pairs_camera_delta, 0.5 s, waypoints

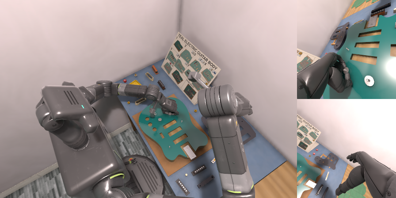R 253 51 599, 9 54 84, 86 -47 21, 96, tips 15 -12 123, 21 106 124, 4 106 125, -13 107 122, -28 104 102. L 137 97 1142, 8 53 84, -97 -15 19, 7, tips 18 -31 106, 18 -63 107, 7 -43 67, -10 -40 60, -21 -40 54. Base. Camera 1890, -9 -54 -84

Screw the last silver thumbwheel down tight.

R: position x=+0 y=+0 z=+0 | L: position x=+2 y=+2 z=-1 rotation rx=+4.7 ry=+32.0 rz=+49.6 grip=-7 thumb thumb_x=-1 thumb_y=-4 thumb_z=-2 index index_x=+1 index_y=+8 index_z=-4 middle middle_x=+0 middle_y=-1 middle_z=-3 ring ring_x=+0 ring_y=-2 ring_z=-3 little little_x=+0 little_y=-1 little_z=-2 | base forward=+0 left=+0 turn_left=+0.0
